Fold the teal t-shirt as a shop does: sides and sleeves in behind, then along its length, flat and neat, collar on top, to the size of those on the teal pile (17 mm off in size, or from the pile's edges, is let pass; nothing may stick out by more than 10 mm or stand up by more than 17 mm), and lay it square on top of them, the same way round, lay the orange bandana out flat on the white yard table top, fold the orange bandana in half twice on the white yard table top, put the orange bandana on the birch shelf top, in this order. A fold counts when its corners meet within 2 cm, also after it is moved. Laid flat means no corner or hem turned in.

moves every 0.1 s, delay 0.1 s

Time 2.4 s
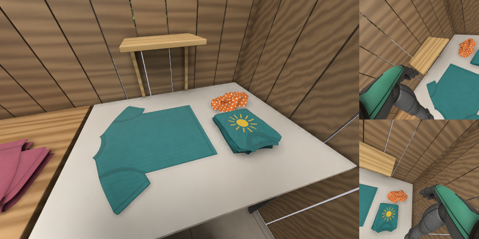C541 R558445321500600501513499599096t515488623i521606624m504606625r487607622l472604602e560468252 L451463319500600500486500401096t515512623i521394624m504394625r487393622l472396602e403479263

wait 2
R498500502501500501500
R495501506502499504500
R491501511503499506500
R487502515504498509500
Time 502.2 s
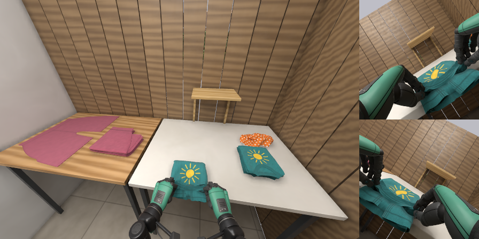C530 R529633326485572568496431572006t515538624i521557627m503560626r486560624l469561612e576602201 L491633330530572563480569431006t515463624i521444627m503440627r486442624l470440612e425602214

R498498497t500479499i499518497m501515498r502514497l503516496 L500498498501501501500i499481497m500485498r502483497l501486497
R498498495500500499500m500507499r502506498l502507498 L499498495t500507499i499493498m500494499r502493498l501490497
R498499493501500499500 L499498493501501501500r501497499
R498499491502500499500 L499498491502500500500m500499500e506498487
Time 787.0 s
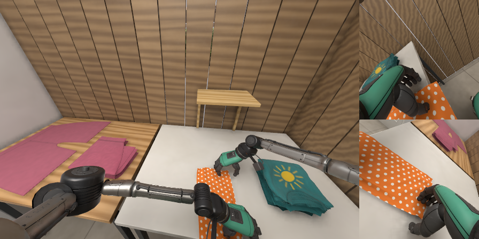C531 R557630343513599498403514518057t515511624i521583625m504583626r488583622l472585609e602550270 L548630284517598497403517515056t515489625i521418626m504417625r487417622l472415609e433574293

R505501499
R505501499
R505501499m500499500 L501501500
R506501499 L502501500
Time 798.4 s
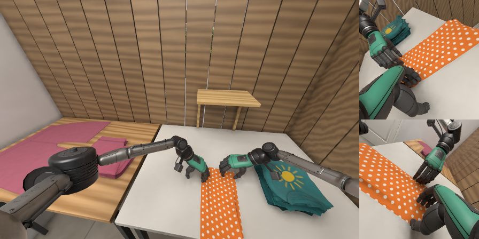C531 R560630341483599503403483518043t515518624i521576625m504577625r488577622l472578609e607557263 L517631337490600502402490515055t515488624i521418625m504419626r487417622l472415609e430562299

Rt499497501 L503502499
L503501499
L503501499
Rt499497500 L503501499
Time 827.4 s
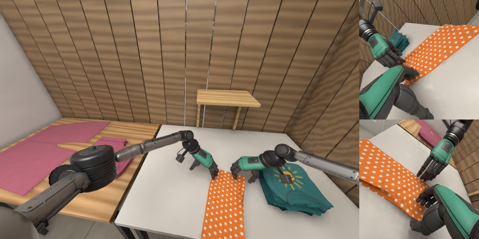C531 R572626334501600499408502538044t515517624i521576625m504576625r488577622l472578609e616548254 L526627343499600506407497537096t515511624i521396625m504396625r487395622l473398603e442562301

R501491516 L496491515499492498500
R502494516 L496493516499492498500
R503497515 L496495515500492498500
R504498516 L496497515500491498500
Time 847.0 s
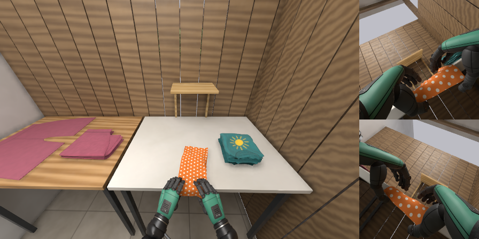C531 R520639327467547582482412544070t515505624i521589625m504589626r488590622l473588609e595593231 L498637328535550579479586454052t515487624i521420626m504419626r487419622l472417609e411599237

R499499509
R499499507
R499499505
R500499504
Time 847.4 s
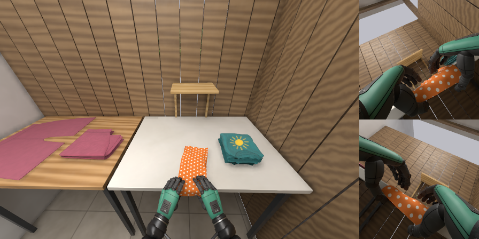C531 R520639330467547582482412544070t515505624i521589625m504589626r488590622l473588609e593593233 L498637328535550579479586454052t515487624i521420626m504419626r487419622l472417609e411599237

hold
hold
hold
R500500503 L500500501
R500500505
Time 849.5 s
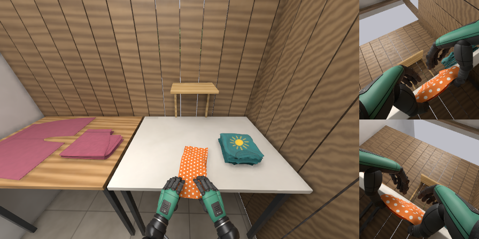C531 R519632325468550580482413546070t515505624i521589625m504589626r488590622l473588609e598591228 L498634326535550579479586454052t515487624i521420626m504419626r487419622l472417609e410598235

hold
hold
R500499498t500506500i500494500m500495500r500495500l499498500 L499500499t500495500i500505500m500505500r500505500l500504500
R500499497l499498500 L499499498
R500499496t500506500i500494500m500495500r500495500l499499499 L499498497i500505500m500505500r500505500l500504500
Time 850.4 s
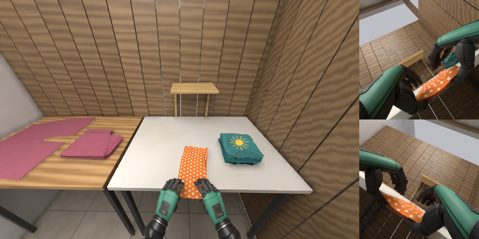C531 R520632323468551580481414547051t515514624i521579625m504581626r488581622l473582611e599591227 L498633325535551578479586453036t515480624i521429626m504428625r487428622l472424609e409597235

R500498498496500498500t500504500i500495500m500494499r500495500 L500498498496501502500t500496500i500506500m500505500r500506500l500504500
R501499498496500498500t500504500i500495500m500494500r500495500 L500498499496500502500t500496500i500506500m500505500r500506500l500505500
R501499499496500498500t500504500i500495500m500495500r500495500 L500499499496500502500t500496500i500506500m500505500r500506500l500505500
R500499499496500499500t500504500i500495500m500495500r500495500 L500499499496500502500t500495500i500506500m500505500r500506500l500505500
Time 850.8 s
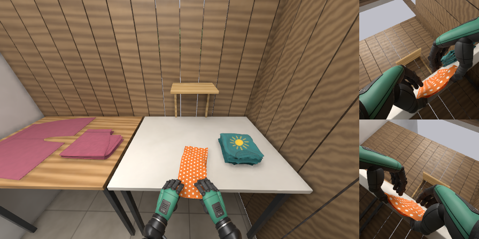C531 R520632322469556577479417552040t515518624i521573625m504574625r488575622l472590609e600590226 L498633324534557575477582448025t515475624i521437626m504434626r487436622l472430609e408597233

R500499499496500499500i500496500m500495500r500495500 L499498499497500502500t500495500i500506500m500506500r500506500l500505500
R500499499496500498500t500503500i500496500m500495500r500495500 L500498499496500501500t500495500i500506500m500506500r500506500l500506500
R500498499496500498500t500503500i500496500m500495500r500495500 L500499499496500501500t500495500i500506500m500506500r500506500l500506500e502501491
R500499499496500498500t500503500i500496500m500495500r500495500 L499499499496500502500t500495500i500507500m500506500r500506499l500506500
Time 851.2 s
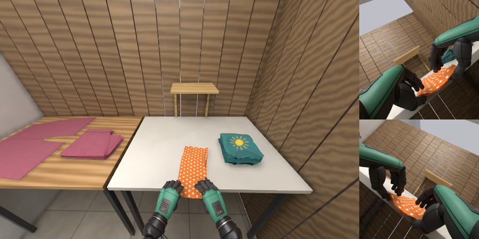C531 R520632322471561573477421557031t515522624i521568625m504568625r488569622l472590609e601589225 L498632324533561572475579444012t516469625i521444626m504441626r487443622l472437609e408597231

R501499499496500499500t500503500i500496500m500495500r500495500 L499500499496500502500t499495500i500507499m500506500r500506499l500506500
R501499499496500499500t500504500i500495500m500495500r500495500 L500500499496500502500t499495500i500507499m500506500r500506500l501506500
R501500499496500498500i500495500m500495500r500495500 L500500499496500502500t500495500m500506500r500505500l501506500
R500500498496500498500t500504500i500495500m500495500r500495500 L500500499496500502500t500494500m500506499l500506500
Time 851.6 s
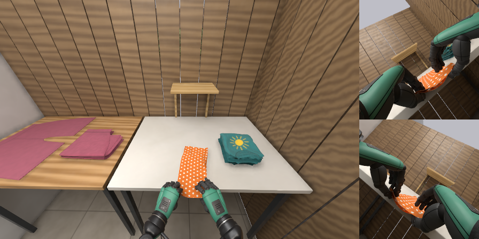C531 R520631321472566570476425561021t515526624i521562625m504561625r488563622l472590609e602589224 L497632323531566568473575440000t515465625i521451625m504448626r487450622l472444610e409597228

R500500498496500498500t500504500i500495500m500495500r500495500 L499499500497500502500t500492499l500506500
R500500498t500504500i500495500m500495500r500495500 L500499500498500501500t501488497i499506498m500504498
R501501499t500504500i500495500m500495500r500495500 Lt503473489i498514494m501508496
R501502498t500504500i500495500m500495500r500494500 L500500500t505460479i497521489m501512493
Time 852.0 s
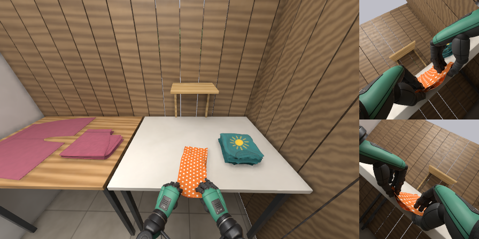C531 R520632321473569567474428564011t515530624i521556625m504555626r488557622l472590609e603588224 L497632323530569566471572437000t515464626i521451625m504451626r487453621l472451610e409597227

Rt500504500i500495500m500494500r500494500 Lt506458477i497523488m501513493
Rt499504500i500494500m500494500r500494500 L500500500t505458477
Rt499504500i500494499r500495500
Rt500504500m500497499
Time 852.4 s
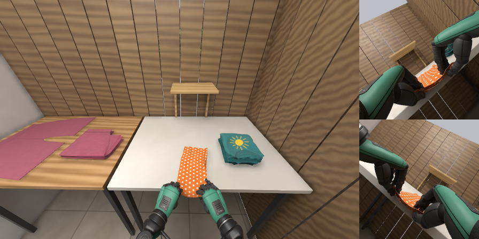C531 R520632320473569567474428564000t515534624i522551626m504549626r488549622l472590609e603588223 L497632323530569566471572437000t515463625i521451625m504451626r487453621l472451610e409597227

R501500500t500505500
Rt500506499
Rt500507499
Rt501510497i499494498m500497499
R500498500499500500500t502524490i498486494m500493496l501499500 L500499500499500500500
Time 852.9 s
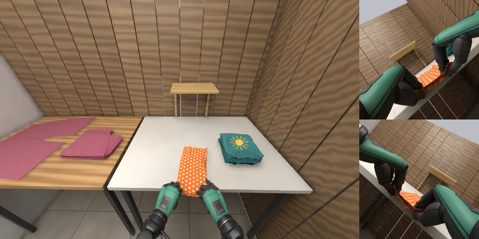C531 R521632320473569567474428564000t515536625i522550626m504548626r488547622l472590609e603588223 L497632323530569566471572437000t515463625i521451625m504451626r487453621l472451610e409597227

R500497501498500500500t505537482i497479490m501489494 L500497501498500500500
R500494502497500500500t505540478i495478488m502487493l500498501 L500495503497500500500i497523488
R501493503496500501500i493480489m502488493l500498501 L499492504496500501500
R502490505494501501500i496477488 L499490505494500501500
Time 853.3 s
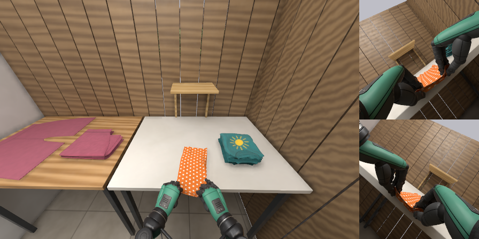C531 R520631321473571565474430567000t514539624i522550625m503548626r488547622l472589609e603588224 L497631323530571563471570435000t515462625i521451625m504452626r487453621l472451610e409597227

R503488506493501501500l500499500 L500488506493500501500
R502487507492500500500l500501500 L500487509492500501500
R503486509491500500500 L501486510491500501500
R503486511489501501500 L501485512489500502500
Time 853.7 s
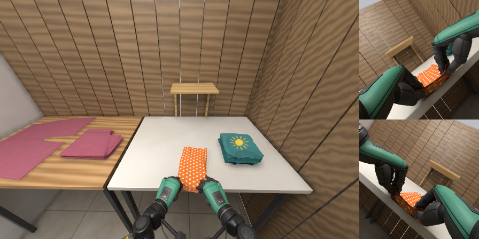C531 R521627323472577557476437573000t514540624i522550626m505548626r488547622l472586610e606585227 L498627326529578556470563428000t515461625i522451625m504453625r487453621l472451610e406596233

R503486512489501501500 L501485513489501502500
R503486513489500501500 L501485514489501502500
R504486514489500501500 L501486514489501502500
R504486515489500501500 L502486515489500502500
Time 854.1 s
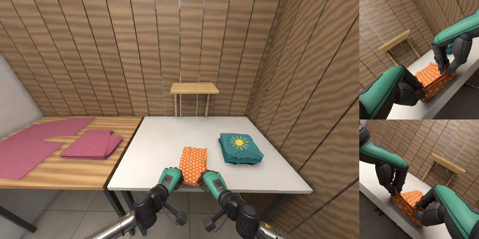C531 R521621327471584546477448582000t515540624i522550626m505548626r488547622l472588610e609579235 L499622330528586543468551420000t515461625i522451625m504453625r487453621l472451610e403593245

R504486515489501501500 L502486516489500501500
R504486514489501501500 L501486516489500501500
R503486514489500501500 L501485516489501502500
R503486514488500501500 L501485515489501502500
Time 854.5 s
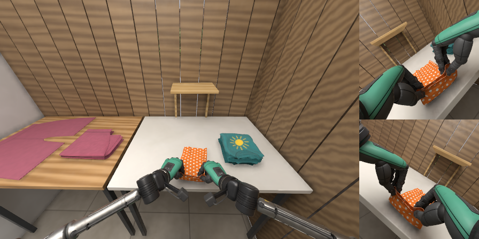C531 R522616332470590533479460589000t515540624i522551626m505548626r488547622l472588610e610573244 L499617335527592529467537413000t515461625i522451625m504453625r487453621l472451610e404590257

R504486515488501501500 L501486515489500502500
R504486515489501501500 L501486516489500502500
R504486515489500501500 L502486517489500502500
R505486515489500501500 L502485516489501502500
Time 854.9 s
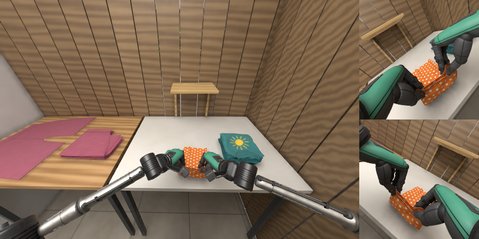C531 R523611337468593519480474595000t515540624i522551626m505549626r488547622l472588610e610566252 L500611341524596515466523409000t515461625i522450625m504453625r487453621l472451610e407586267

R504487515489501501500e497482518 L501486516490501502500
R504487514491501501500 L501486515492500501500
R503488513 L501487514495500501500
R503490510498500500500 L501489511
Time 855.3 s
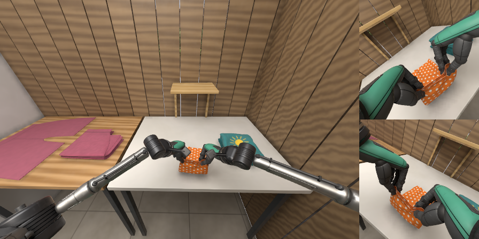C531 R524606342466594507481487597000t515541624i522551626m505549626r488547622l472588610e609560258 L501606346523597502464510407000t515460625i522450626m504453626r487453621l472451610e411583275

R503491508 L500490510
R503492507 L500493508
R502495505 L500494507
R502497504 L499497504
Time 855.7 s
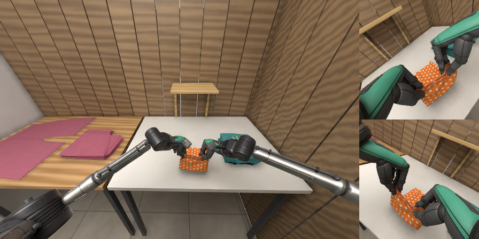C531 R525603346466594506481487597000t515541624i522551626m505549626r488547622l472588610e608558261 L502603349523597501464509407000t515460625i522450626m504453626r487453621l472451610e414582279

L499498502500500500500
hold
hold
hold
B504500500
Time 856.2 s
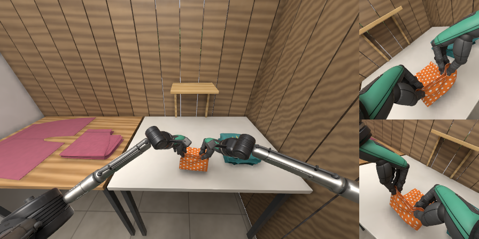C531 R525602346466594506481487597000t515541624i522551626m505549626r488547622l472588610e608558261 L502603350523597501464509407000t515460625i522450626m504453626r487453621l472451610e414581280

B511500500
B521499500
L499501504 B529499500
B534499500
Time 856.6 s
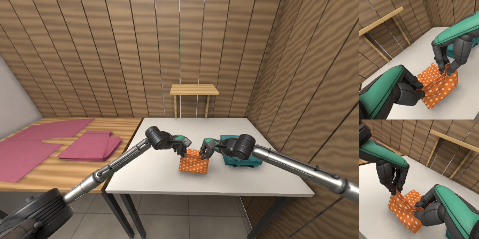C530 R525602347467594506481487597000t515541624i522551626m505549626r488547622l472588610e608558261 L502602350523597501464510407000t515460625i522450626m504453626r487453621l472451610e414582279

B534500499
B530499499
B524499500
B515499500
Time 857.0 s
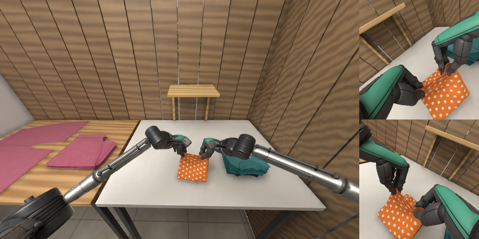C531 R525603346466594505481488597000t515541624i522551626m505549626r488547622l472588610e607558259 L502603350523597500464509407000t515460625i522450626m504453626r487453621l472451610e414581278

hold
hold
hold
hold
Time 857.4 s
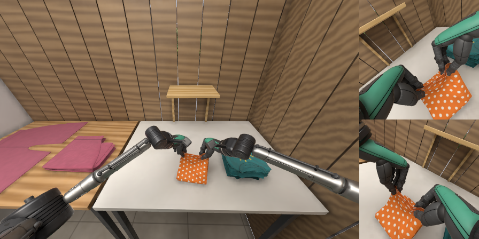C531 R525602346466594506481487597000t515541624i522551626m505549626r488547622l472588610e608558261 L502603350523597501464509407000t515460625i522450626m504453626r487453621l472451610e414581280

hold
hold
hold
hold
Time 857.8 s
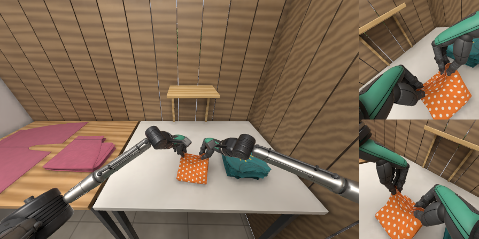C531 R525602346466594506481487597000t515541624i522551626m505549626r488547622l472588610e608558261 L502603350523597501464509407000t515460625i522450626m504453626r487453621l472451610e414581279

hold
R500501500499500500500 L500501500499500500500
R500502502 L500502502
R501503503498500500500 L500504503498500501500
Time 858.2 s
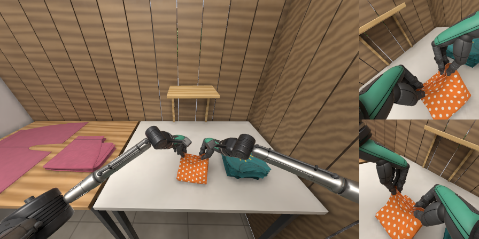C531 R525603346466594505481488598000t515541624i522551626m505549626r488547622l472588610e608558262 L502603350523597500464508407000t515460625i522450626m504453626r487453621l472451610e415581280

R501504504497500501500 L500505504497500501500
R501506504496500501500 L500506505496500501500
R502507505495500501500 L500507506495500500500
R502508506494500500500 L500509506494500501500
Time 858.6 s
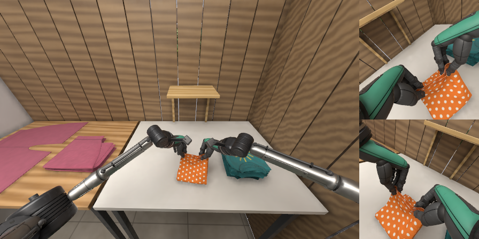C531 R525605348465594501482492598000t515541624i522551626m505549626r488547622l472588610e606558263 L502605352522597495463504407000t515460625i522450626m504453626r487453621l472451610e416581281

R502509507494500500500 L500510507494500501500
R502510508494500501500 L500511508494499501500
R503510508493500501500 L501511509494499501500
R503510508493500501500 L501511509494500501500
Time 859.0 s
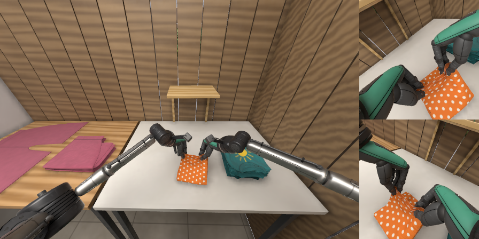C531 R525608351464593493482500598000t515541624i522551626m505549626r488547622l472588610e604558266 L503609354521597487464495407000t515460624i522450626m504453626r487453621l472451610e419581283

R503510508493500501500 L500510509494500501500
R503511508494500501500 L500511509493500501500
R502510508494500500500 L500511509493500502500
R503510509493500500500 L500511510494500502500
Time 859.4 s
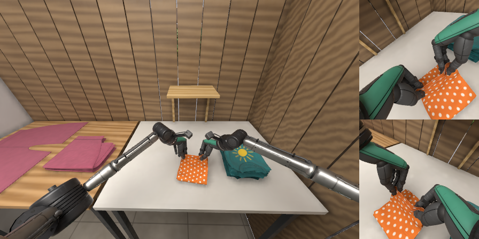C531 R526613353463591484481509598000t515541624i522551626m505549626r488547622l472588610e600559269 L503614357520595478464486408000t515460624i522450626m504453626r487453621l472451610e424580286

R503510509493500501500 L499511510494500501500
R503510509493500501500 L499511510494500501500
R503510509493500501500 L499511510493499501500
R504510509494500500500 L499512510494499502500
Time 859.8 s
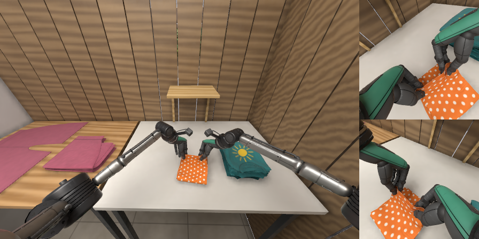C531 R526617357462589475481519596000t515541624i522551626m505549626r488547622l472588610e594560273 L504618360518593469464477410000t516460624i522450626m504453626r487453621l472451610e429578289

R504510509494501500500 L500512510494500502500
R504510508494501500500 L499511509494500501500
R504509508494500501500 L499510509494500501500
R504508507495500501500 L499509508495500501500
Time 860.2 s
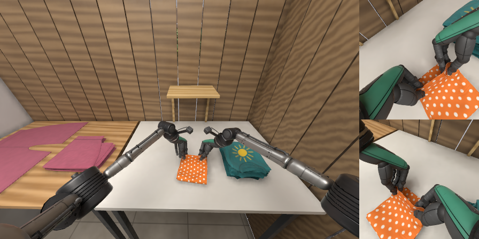C531 R527621360460586468481527595000t515541624i522552626m505549626r488547622l472588610e588561276 L504623364517590461464469412000t516460624i522449626m504453626r487453621l472451610e436576292

R503507506495500500500t505535480 L498508507496500502500
R503506505496500500500 L498506506497499501500
R503505504497500500500 L498506505497500501500
R503504503498500500500 L498504504498500501500
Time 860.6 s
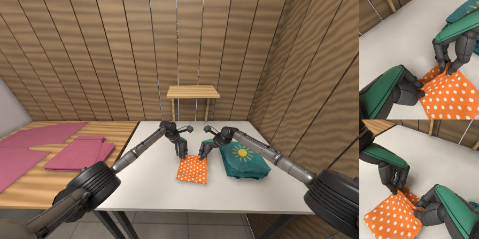C531 R527623362459583462481532593000t515541623i522552626m505549627r488547622l472588610e581562279 L505626366516588455465463414000t516460624i522449626m504453626r487453621l472451610e442573295

R503502503 L498503503499500501500
R503501502499500500500
L497501502
hold
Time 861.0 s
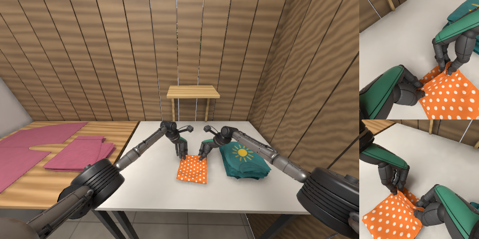C531 R527624363459582461480534592000t515541623i522552626m505549627r488547622l472588610e578562281 L505627367516587454464461415000t516460624i522449626m504453626r487453621l472451610e444572296

R503499499500500499500
hold
hold
R503500500
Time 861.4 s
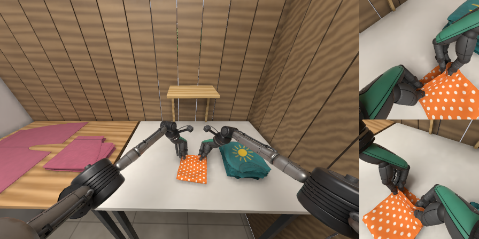C531 R527624363459582461481534592000t515541623i522552626m505549627r488547622l472588610e578562281 L505627367516587454464461415000t516460624i522449626m504453626r487453621l472451610e444572296

Rt505531483i497478489m500490493r499502500l500499500 L498500501t504466482i497521490m501508495r500498501l499498500
R502499501t502513494i499494497m499503498r499509501l500496501 L498499502t501486493i498505497m500495499r500491501l498490501
R502498502t500490500i499512500m499514500r498519500l501490500 L499499503t500510500i499486500m500478502r500481501l499480501
R501497503t500480501i499518499m499516499r499519500l501491499 L499498504t500519501i500481500m501477501r500480500l501480500
R501497504t500476502i499518499m499514499r500515499l501491499 L500498505t500523501i500481499m501481499r501487499l502486499
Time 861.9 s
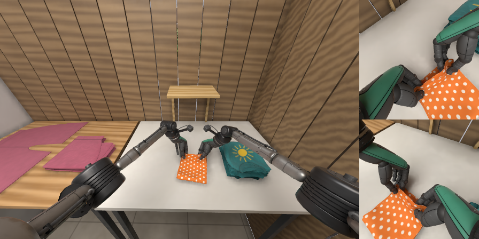C531 R528624364460583461481534592003t515539622i521558626m504557626r486559622l472579611e578561281 L504627368516587454465461415005t515461623i521443626m503440626r487440622l471437611e445571296

R500498505t500486501i500511499m500511499l499500499 L502497505500500500500t500513500i500489499m501492498r500492499
R500498506t500496501i500503500r501505500l500499499 L502498505t500504500i500497500m500498500l500497499
R501498507t500501500 L501497506
R501497508i500499500 L501497508t500499500i500501500m500501500
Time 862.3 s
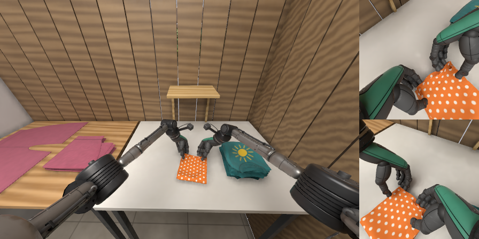C531 R528623366460583461481534592035t515521624i521572625m504571625r487571622l472575609e575561282 L505626370516587454465461415036t515479624i521428625m504428625r487429621l472427609e447569297

R501497508 L502497508
R502496508 L502496508
R502496508 L501496507
R502494507 L499494508
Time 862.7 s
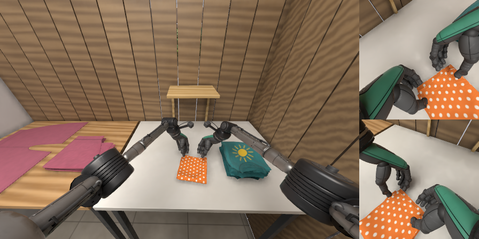C531 R529622369459582461480534592034t515522624i521571625m504572625r487571622l472574609e570559284 L505625373516587453465461415034t515478624i521429625m504429625r487428621l472427609e451565299

R504492507 L499492507
R505489507 L498489507
R506487506 L497487507
R506484506 L496484506
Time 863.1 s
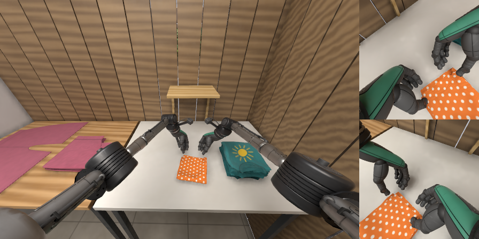C531 R530619372459582461480534592034t515522624i521571625m504572625r487571622l472574609e565556286 L505621376516587454465461415034t515478624i521429625m504429625r487428621l472427609e454561301

R507483505 L495483505
R506483504 L494483505
R506485503 L495485503
R505488502 L496487502
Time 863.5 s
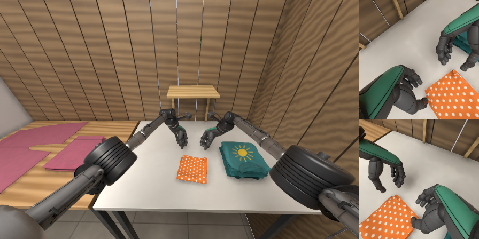C531 R533612374459583461481534592034t515522624i521571625m504572625r487571622l472574609e564552288 L503615378516587454465461415034t515478624i521429625m504429625r487428621l472427609e455557302

R504490502 L497491501
R502493501 L498493501
L499497501
hold
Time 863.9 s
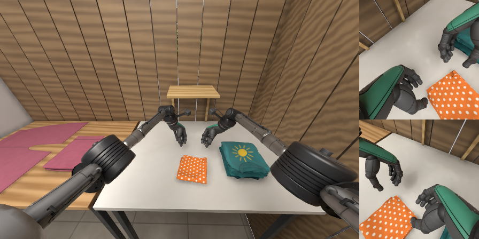C531 R534609375459583461481534592034t515522624i521571625m504572625r487571622l472574609e564550288 L502611379515587454465461415034t515478624i521429625m504429625r487428621l472427609e453556302

hold
hold
R501498499501500499500t500496500i500504500m500503500r500504500l500503500 L500501499502501500500t500498500i500502500m500502500r500503500l500503500
R502497498502500498500t500491500i500509500m500509500r500510500l501507500 L501502497504502501500t500496500i500504500m500504500r500504500l500504500
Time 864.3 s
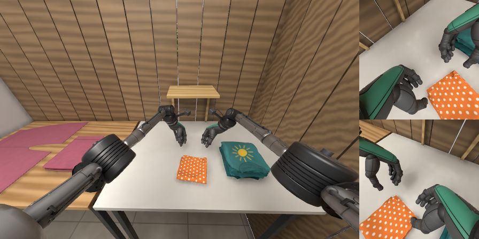C531 R534609374460583461481534592034t515522624i521571625m504572625r487572622l472574609e564550288 L502611379515587454465461415034t515478624i521429625m504429625r487428621l472427609e453556303

R504495496504500497500t500486500i500514500m500514500r500513500l500514500 L501504495506503501500t499500500i500499500m500499500r500504500
R505493494505500496500r500511500e535502490 L502504494508504501500t500491498i500504499m500502499
R507491492507500495500l500506500e538499488 L501507493510505502500t500499500i500502500m500502500
R507491490508500494500l500502500 L501508492512506502500t501495499i500503500m500502500
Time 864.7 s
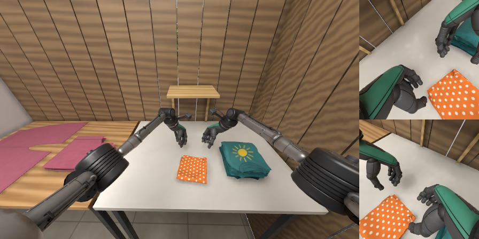C531 R536607373464587466482530594061t515509624i521585625m504585625r487585622l472588609e575552285 L502613377512592462461469413026t515472623i521432625m504431625r487433621l472430609e448562301

R506491489508500494500 L501509492513506502500t501487497i500507499m500504500e476519490
R506491488508499494500 L501510492514506502500t500500501i500500501m499500500e477517490
R506492488508499494500 L501510493514507502500t500494499i500504499m500502499
R506492488509500493500 L501509493514507502500t499508502i500497501m500499501
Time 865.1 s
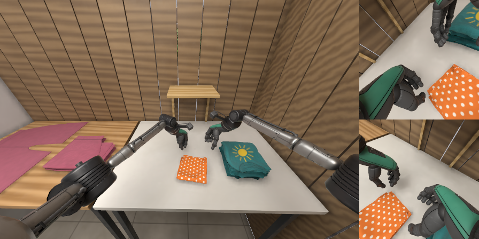C531 R539603369472593476484520597063t515508624i521586625m504586625r487586622l472589609e588551280 L502617375506598479455484412017t516467623i521436625m504434625r487433621l472430609e439570297

R505494487508502493500 L501510493512506502500
R504493487507503494500 L501510494510505501500m500499501
R504495487505504494500 L500510496507504501500
R504496486505505494500 L500511496505503501500i500499500
